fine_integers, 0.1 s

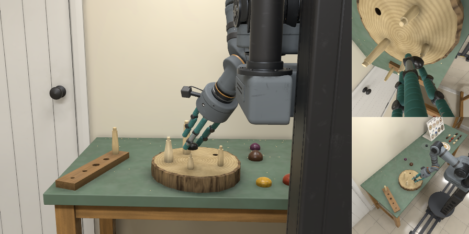R 395 299 955, 47 43 -77, -57 -52 -63, 40. Base. Camera -705 279 1274, 97 6 -22, 6 -100 0
39510,29936,95504,-22779,10045,-3630,3979,0,0,0

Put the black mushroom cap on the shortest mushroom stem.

39129,30352,94929,-22793,9974,-3642,120,0,2,1
